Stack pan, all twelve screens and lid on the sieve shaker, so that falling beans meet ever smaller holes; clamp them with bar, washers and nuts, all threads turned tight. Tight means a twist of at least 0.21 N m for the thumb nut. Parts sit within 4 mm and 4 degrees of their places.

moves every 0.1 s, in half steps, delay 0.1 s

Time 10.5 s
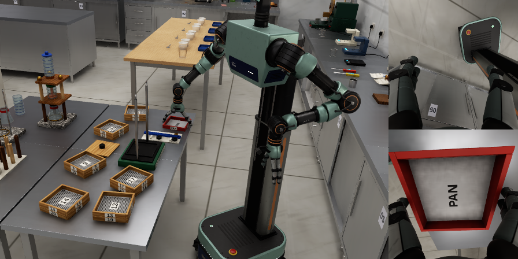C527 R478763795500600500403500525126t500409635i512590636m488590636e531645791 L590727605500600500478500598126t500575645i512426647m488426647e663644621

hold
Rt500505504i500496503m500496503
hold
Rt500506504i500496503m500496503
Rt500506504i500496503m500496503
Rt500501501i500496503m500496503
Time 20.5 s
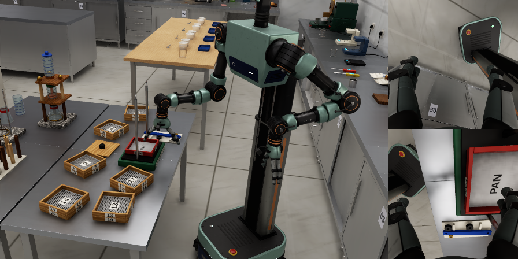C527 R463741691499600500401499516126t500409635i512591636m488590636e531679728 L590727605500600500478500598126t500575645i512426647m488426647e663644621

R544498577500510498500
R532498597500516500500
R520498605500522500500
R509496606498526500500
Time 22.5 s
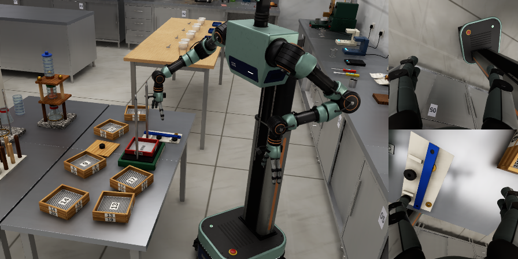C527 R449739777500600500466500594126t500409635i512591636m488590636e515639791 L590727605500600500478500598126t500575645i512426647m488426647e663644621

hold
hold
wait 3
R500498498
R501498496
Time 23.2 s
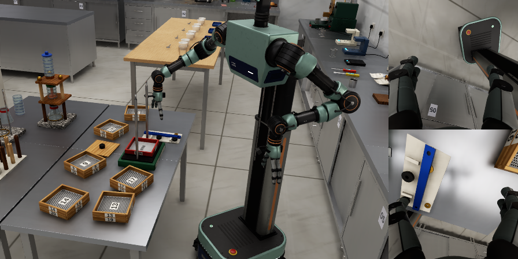C527 R448738778500600500468500595126t500409635i512591636m488590636e515639791 L590727605500600500478500598126t500575645i512426647m488426647e663644621

hold
hold
hold
B502499503
B506496512
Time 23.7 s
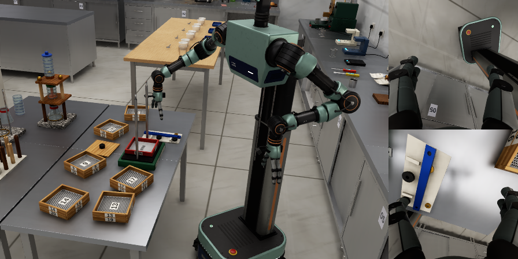C527 R448738777500600500468500595126t500409635i512591636m488590636e515639791 L590727605500600500478500598126t500575645i512426647m488426647e663644621

B513493525
B521489538
B528486549
B533483559
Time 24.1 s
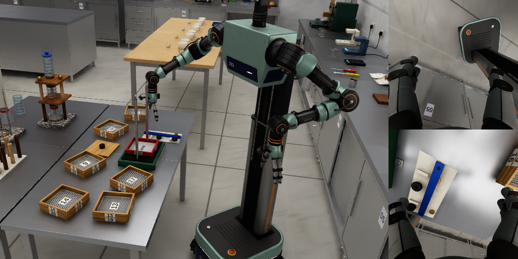C527 R437738768500600500461500592126t500409635i512591636m488590636e502639786 L590727606500600500472500596126t500575645i512426647m488426647e662644626

B538481569
B540480573
B543480578
B542480577
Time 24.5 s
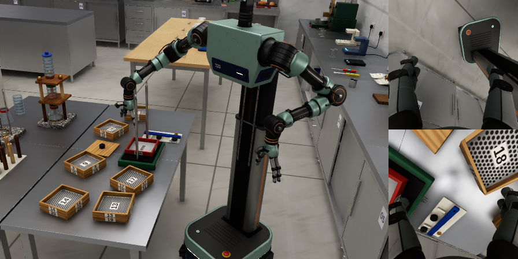C527 R405738737500600500444500583126t500409635i512591636m488590636e466639767 L586727608500600500454500589126t500575645i512426647m488426647e654644641

B542480577
B540481573
B537482567
R502498498 B531484556
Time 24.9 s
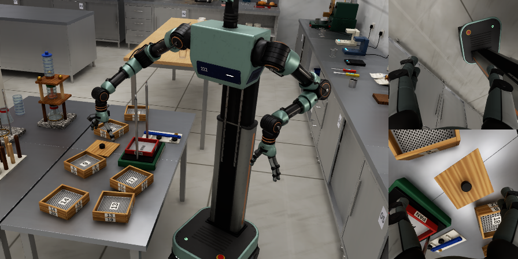C527 R378738694500600500427500568126t500409635i512591636m488590636e431639737 L583727608500600500435500576126t500575645i512426647m488426647e641643656

B525487547
B518491536
B512494523
B505497509
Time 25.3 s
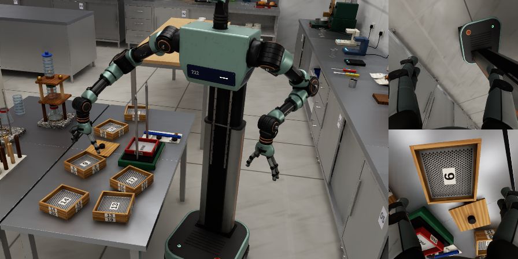C527 R365739663500600501418500557126t500409635i512591636m488590636e412639714 L581727608500600500425500566126t500575645i512426647m488426647e632643664

hold
hold
hold
hold
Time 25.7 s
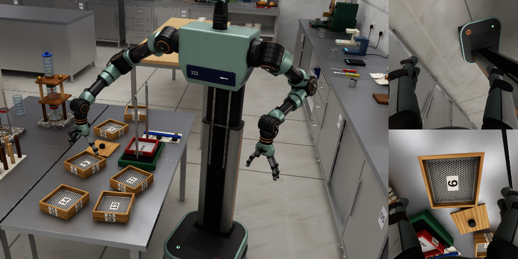C527 R365738660500600500417500556126t500409635i512591636m488590636e410639711 L581727608500600500424500565126t500575645i512426647m488426647e631643665

hold
R500512498
R500526498
R500534498
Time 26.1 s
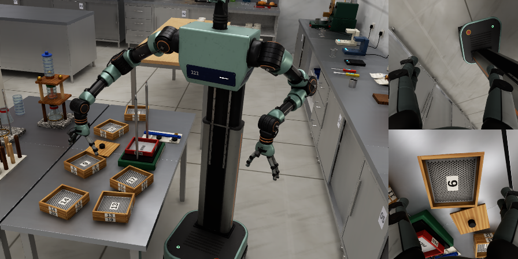C527 R364739660500600500417500556126t500409635i512591636m488590636e410640711 L581727608500600500424500565126t500575645i512426647m488426647e631644665

R500536498
R501538496
R501536496
R500536498
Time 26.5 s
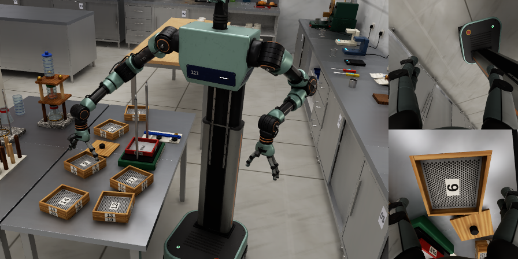C527 R364747660500600500417500556126t500409635i512591636m488590636e415649706 L581727608500600500424500565126t500575645i512426647m488426647e630644665

R502536498
R502534498
R502528500
R502516498
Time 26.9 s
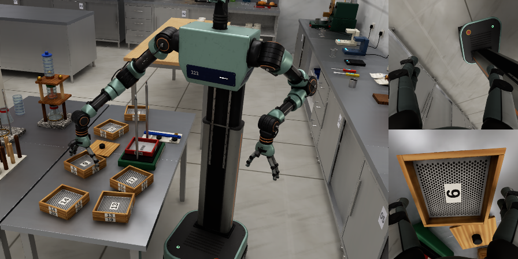C527 R364755659500600500417500556126t500409635i512591636m488590636e418655701 L581727608500600500424500565126t500575645i512426647m488426647e630644665

R500504498
hold
hold
Rt500504503i500495503m500496503
Ri500494504m500495504
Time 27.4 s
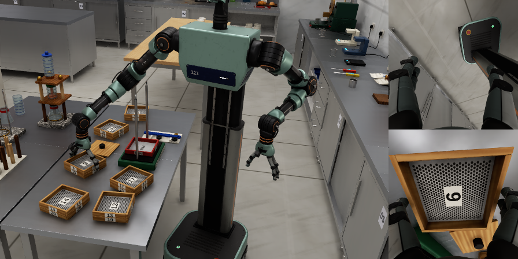C527 R364758659500600500417500556126t500409635i512591636m488590636e418657699 L581727608500600500424500565126t500575645i512426647m488426647e630644665

Rt500505504m500495504
Rt500504503i500496503m500495504
Rt500505503i500496503m500494504
Rt500501500i500496503m500498501
Rt500501501i500499500m500497502
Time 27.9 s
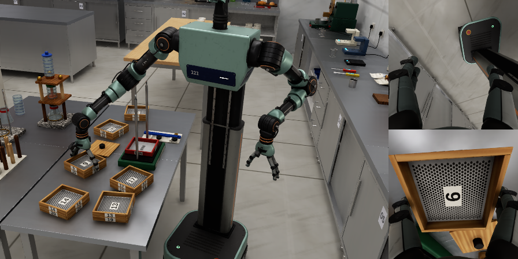C527 R364758659500600500417500556126t500414639i512584640m488585641e418656699 L581727608500600500424500565126t500575645i512426647m488426647e630644665

Rt500512506i500492504m500489505
Rt500524510i500484506m500480508
Rt500534511i500477508m500473509
R502498502t500532510i500477508
R500484502i500477508m500473509
R500464500500498500500
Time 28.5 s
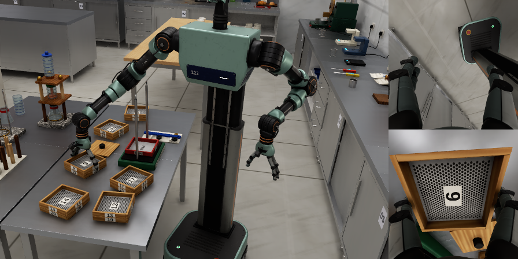C527 R365757659500600500417500556126t500417640i512582641m488582642e418656699 L581727608500600500424500565126t500575645i512426647m488426647e630644665

R500440500500492500500
R503426503500488500500
R505424503500484500500
R506430501498480500500
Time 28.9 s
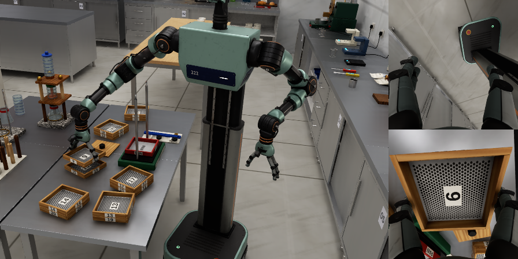C527 R365745660500600500414500551126t500417640i512582641m488582642e414649707 L581727608500600500424500565126t500575645i512426647m488426647e630644665

R506448501498484500500
R504460501500488500500
R502478500
hold
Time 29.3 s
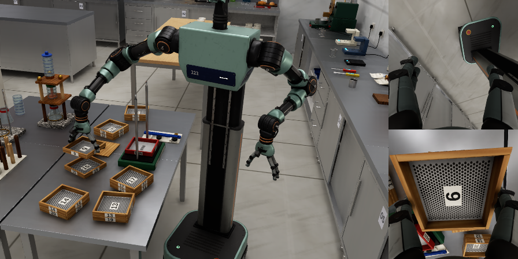C527 R365735660500600500409500541126t500417640i512582641m488582642e408635712 L581727608500600500424500565126t500575645i512426647m488426647e630644665

hold
R502498500500498500500
hold
hold
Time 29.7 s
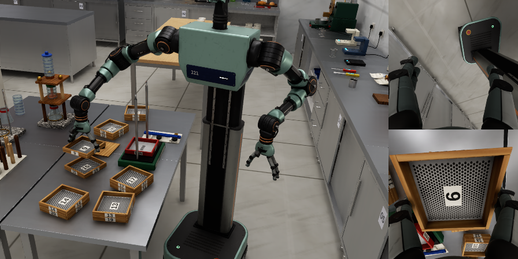C527 R365735660500600500408500540126t500417640i512582641m488582642e408634712 L581727608500600500424500565126t500575645i512426647m488426647e630644665

hold
B498501497
B493504488
R502496500 B487508475
B480512462
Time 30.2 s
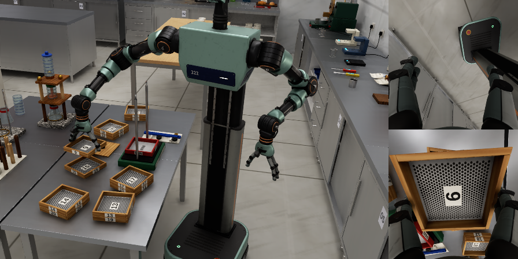C527 R366736665500600500409500542126t500417640i512582641m488582642e409634715 L581727608501600500425500567126t500575645i512426647m488426647e631644664

B474516451
B468521440
B464524432
B463525427
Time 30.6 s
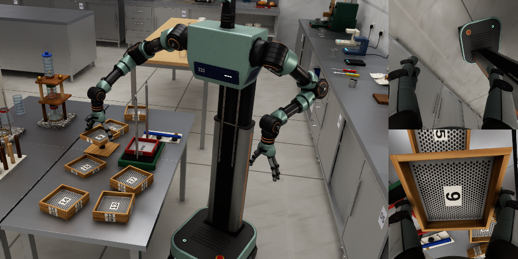C527 R380735697500600500417500556126t500417640i512582641m488582642e428634738 L584727608500600500436500577126t500575645i512426647m488426647e641643657

B461526422
B461527422
B460526423
B463525427
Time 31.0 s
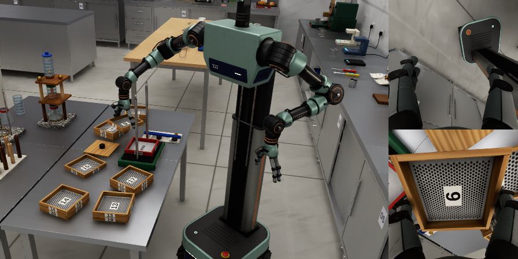C527 R408735740500600500431500573126t500417640i512582641m488582642e463634768 L587727607500600500455500589126t500575645i512426647m488426647e653644642

B466522433
B471519443
B475515453
B481512464
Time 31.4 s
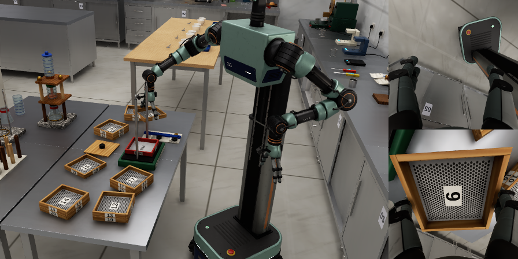C527 R440735770499600500446500584126t500417640i512582641m488582642e500634788 L590727606500600500473500596126t500575645i512426647m488426647e661644627

B489507478
B496503491
hold
hold
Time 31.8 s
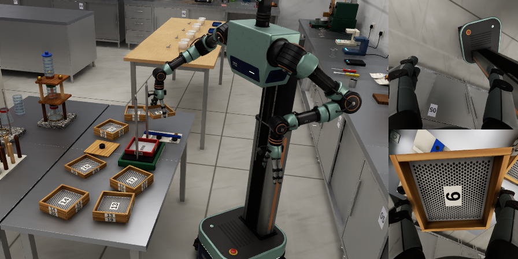C527 R450735777499600500451500587126t500417640i512582641m488582642e515634793 L591727606500600500478500598126t500575645i512426647m488426647e664644621

hold
hold
hold
hold
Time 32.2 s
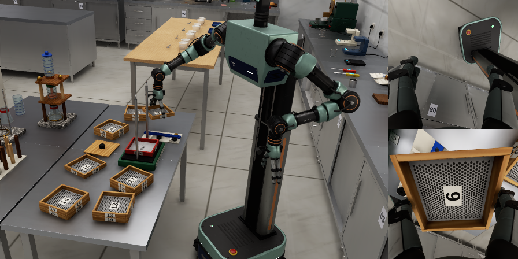C527 R449735777500600500451500587126t500417640i512582641m488582642e514634793 L590727606500600500478500598126t500575645i512426647m488426647e664644621

hold
hold
R510498482500494500500
R523498462500486500500
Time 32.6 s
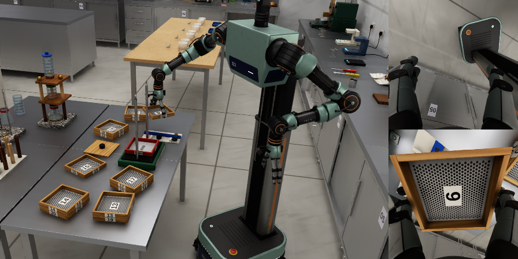C527 R449735777500600500451500587126t500417640i512582641m488582642e514634793 L590727606500600500478500598126t500575645i512426647m488426647e664644621

R538500439500476500500
R545500424500470500500
R551500415500466500500m500472509
R552500411500466498500
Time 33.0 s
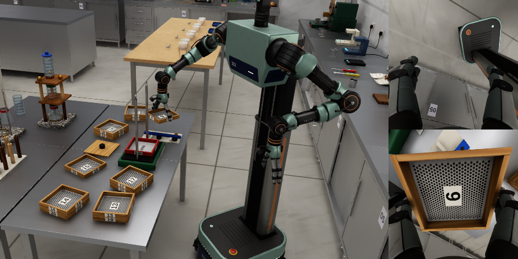C527 R457736764500600500436500577126t500417640i512582641m488582642e517635794 L590727606500600500478500598126t500575645i512426647m488426647e664644621

R555502408500464498500
R555502408500464500500
R554502405498464500500
R548502404498464500500
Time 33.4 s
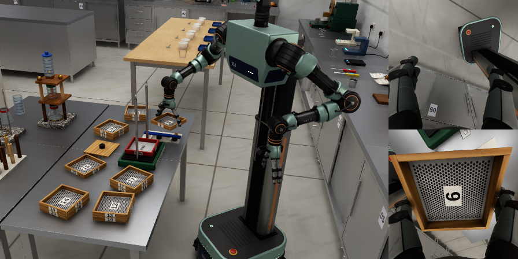C527 R468737744500600500418500557126t500417640i512582641m488582642e526646789 L590727606500600500478500598126t500575645i512426647m488426647e664644621

R538502402500466500500
R529502398500468500500
R517502393500470498500
R502502396500474498500
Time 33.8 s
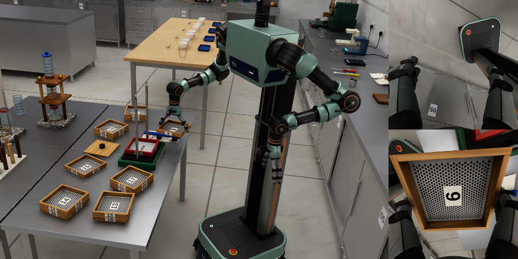C527 R476737724500600500406500535126t500417640i512582641m488582642e538664773 L590727605500600500478500598126t500575645i512426647m488426647e664644621

R484502396500478500500
R467502399500482500500
R454502412500486500500
R443502424500490500500
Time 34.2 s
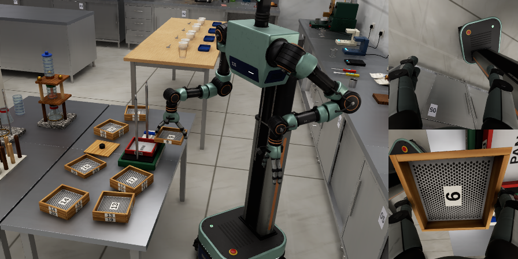C527 R471738702500600500402500520126t500417640i512582641m488582642e540677745 L590727605500600500478500598126t500575645i512426647m488426647e664644621

R433502442
R427500461500498500500
R418500482
R416500498
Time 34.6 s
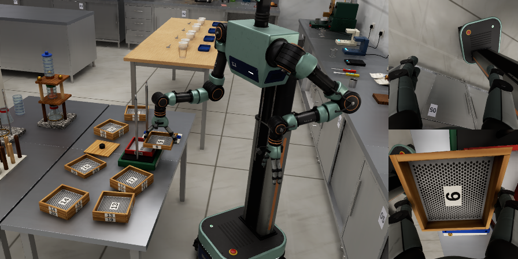C527 R457739691501600501401501516126t500417640i512582641m488582642e528679728 L590727605500600500478500598126t500575645i512426647m488426647e664644621

R416500510
R419500513498500502500
R435500514
R451498510
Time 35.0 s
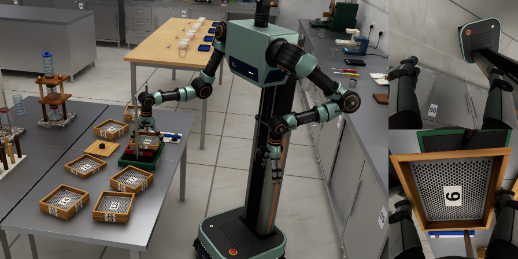C527 R439740692501600500401501516126t500417640i512582641m488582642e512674726 L590727605500600500478500598126t500575645i512426647m488426647e664644621

R476498505
R491496502
hold
hold
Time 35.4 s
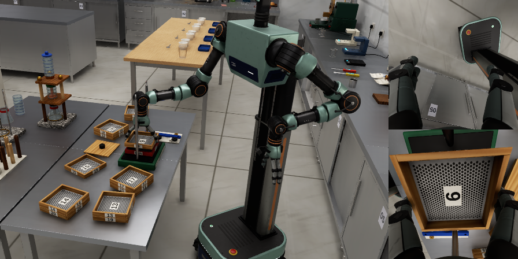C527 R434740693501600500401501516126t500417640i512582641m488582642e506672725 L590727605500600500478500598126t500575645i512426647m488426647e664644621

hold
hold
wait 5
R503504503
R504510501502500502500
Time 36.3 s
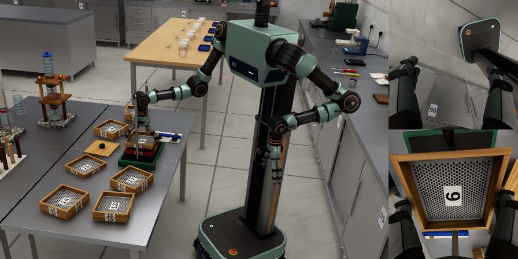C527 R434740693500600500401500516126t500417640i512582641m488582642e506672725 L590727605500600500478500598126t500575645i512426647m488426647e664644621

R502514500
R502512500
R502508500
R502508500
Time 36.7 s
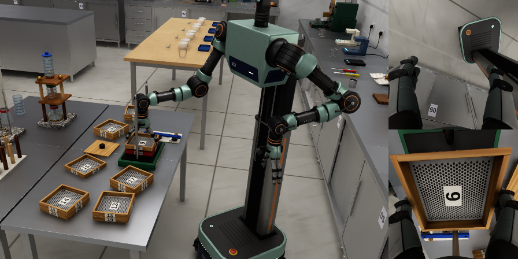C527 R434743693500600501401499516126t500417640i512582641m488582642e506672725 L590727605500600500478500598126t500575645i512426647m488426647e664644621

R502506500
R502506502
hold
hold
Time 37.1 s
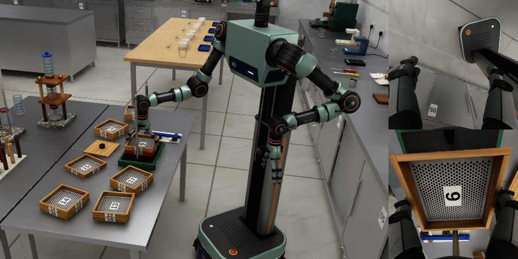C527 R434745693500600500401500516126t500417640i512581642m488582642e506672724 L590727605500600500478500598126t500575645i512426647m488426647e664644621

R500500500500500500500
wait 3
R502502502t500515506i500489504m500486505
Rt500499500i500500501m500500501
Rt500499499i500502499m500502499
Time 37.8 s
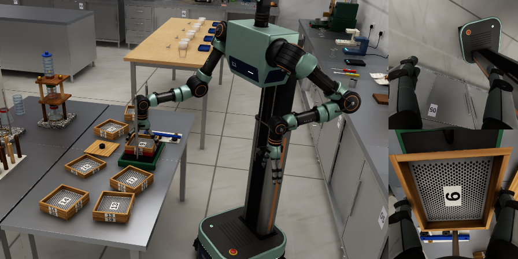C527 R434745693500600500401500516126t500416640i512582641m488582642e506672724 L590727605500600500478500598126t500575645i512426647m488426647e664644621

R502500500t500498498i500503498m500503498
Rt500498498i500503497m500502497
Rt500494495i500507495m500506495
Rt500494496
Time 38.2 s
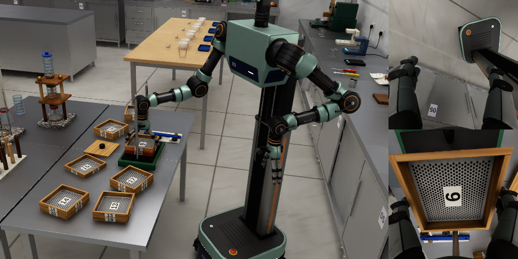C527 R434745693500600501401500516126t500413637i512585639m488585639e506672724 L590727605500600500478500598126t500575645i512426647m488426647e664644621

Rt500496498i500503498
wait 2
Ri500501500
hold
R502486502
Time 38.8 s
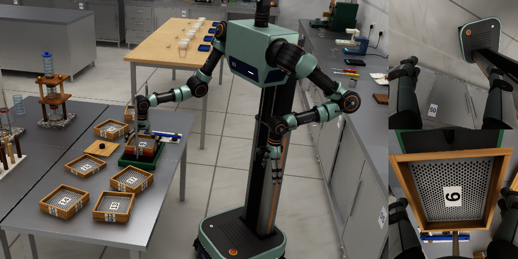C527 R434745693500600500401500516126t500408635i512590636m488591636e506672724 L590727605500600500478500598126t500575645i512426647m488426647e664644621

R502464502
R508454500
R521458496
R542470495
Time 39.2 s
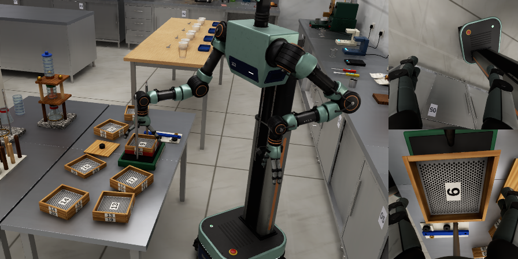C527 R435738693499600500401499516126t500408635i512591636m488591636e507672725 L590727605500600500478500598126t500575645i512426647m488426647e664644621

R565484492
R582496489
R588500491
R590500501
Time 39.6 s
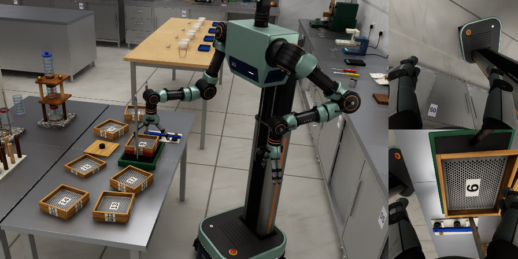C527 R449736691499600500401499516126t500408635i512591636m488591636e518676727 L590727605500600500478500598126t500575645i512426647m488426647e664644621

R586500517
R582500538500498500500
R573500559500496500500
R562502579500494498500
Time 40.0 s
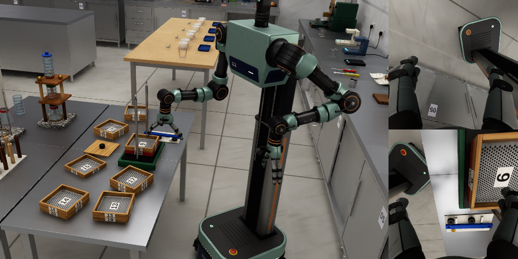C527 R466736696499600500401499515126t500408635i512591636m488591636e534679733 L590727605500600500478500598126t500575645i512426647m488426647e664644621

R547504594500494498500
R525504602500492500500
R504504605498490500500
R481504606498488498500
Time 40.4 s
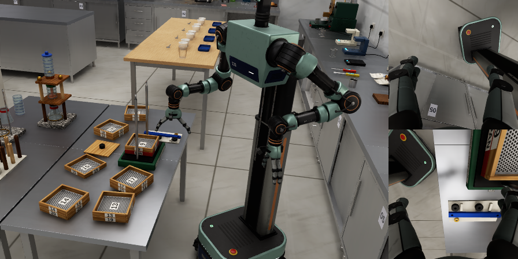C527 R475736716499600501401499510126t500408635i512591636m488591636e541673756 L590727605500600500478500598126t500575645i512426647m488426647e664644621

R461504602500486498500
R446504597500484500500
R436506586500484500500
R429506583500484500500
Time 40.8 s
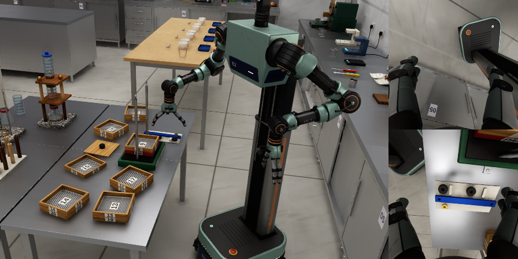C527 R466738737500600500400500499126t500408635i512591636m488591636e531659779 L590727606500600500478500598126t500575645i512426647m488426647e664644621

R425504582500484500500
R427504582502482500500
R425504580502482502500
R428506578500484502500
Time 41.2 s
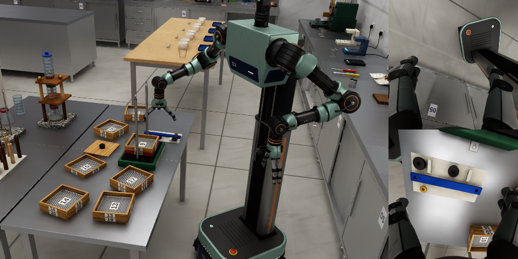C527 R450739754500600500401500487126t500408635i512591636m488591636e519652783 L590727605500600500478500598126t500575645i512426647m488426647e664644621

R430504575500484500500
R441504565502486500500
R457502548502490500500
R473500529502494500500
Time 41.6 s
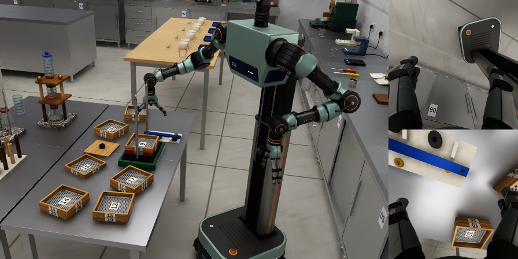C527 R436740769500600500403500477126t500408635i512591636m488591636e510651779 L590727606500600500478500598126t500575645i512426647m488426647e664644621

R492498510
hold
hold
hold
